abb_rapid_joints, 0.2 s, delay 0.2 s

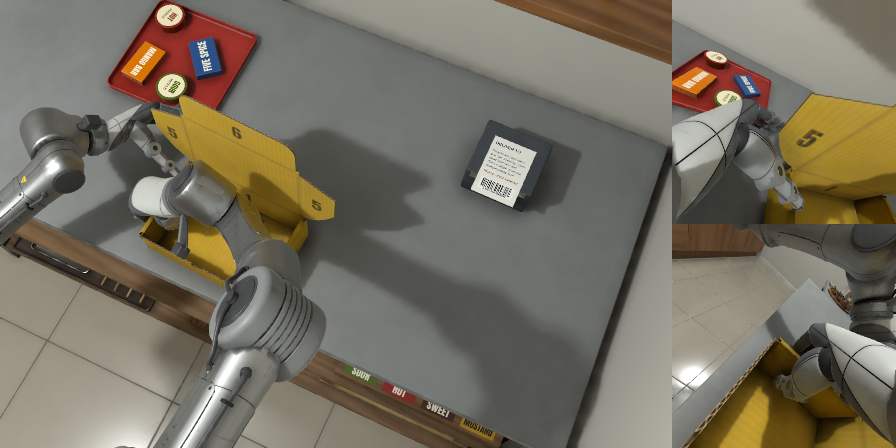R joints 92 27 -125 73 -2 26 83, 641 53 25, 5 0 -100, -7 100 0, 3, tips 17 43 132, 22 63 135, 6 61 134, -11 59 130. L joints 35 19 -21 86 44 -54 70, 770 61 79, 6 -87 -48, -95 -20 25, 104, tips 9 10 133, 24 -113 135, 6 -113 136, -11 -113 132. Torso joints 749. Base. Camera 326 -431 1253, 33 16 -93, 42 -91 -1
T_ROB_R: MoveAbsJ [91.9,26.8,-125.4,73.0,-2.0,25.7,83.0], vmax, fine, tool0;
T_ROB_R: g_MoveTo 2.9;
T_ROB_R: Set_thumb [17.4,42.8,132.2];
T_ROB_R: Set_index [22.4,62.7,134.7];
T_ROB_R: Set_middle [6.4,61.2,134.0];
T_ROB_R: Set_ring [-10.9,59.4,130.1];
T_ROB_L: MoveAbsJ [35.2,18.6,-21.4,86.4,44.2,-53.8,69.6], vmax, fine, tool0;
T_ROB_L: g_MoveTo 103.7;
T_ROB_L: Set_thumb [8.8,9.9,133.1];
T_ROB_L: Set_index [24.3,-112.9,134.5];
T_ROB_L: Set_middle [6.3,-112.7,135.5];
T_ROB_L: Set_ring [-11.3,-112.8,131.5];
Set_torso [748.9];
Set_base [0.0,0.0,0.0];

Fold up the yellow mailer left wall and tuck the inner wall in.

T_ROB_R: MoveAbsJ [91.9,26.6,-125.5,72.7,-2.0,25.9,83.0], vmax, fine, tool0;
T_ROB_R: g_MoveTo 0.0;
T_ROB_R: Set_thumb [13.5,76.8,113.2];
T_ROB_R: Set_index [21.3,39.3,123.5];
T_ROB_R: Set_middle [5.8,51.3,129.2];
T_ROB_R: Set_ring [-10.9,56.8,129.2];
T_ROB_L: MoveAbsJ [34.7,18.1,-21.7,84.7,44.3,-52.2,68.3], vmax, fine, tool0;
T_ROB_L: Set_thumb [9.2,9.9,133.4];
T_ROB_L: Set_index [24.4,-113.1,134.3];
T_ROB_L: Set_middle [6.0,-113.1,134.7];
T_ROB_L: Set_ring [-11.3,-113.0,131.5];
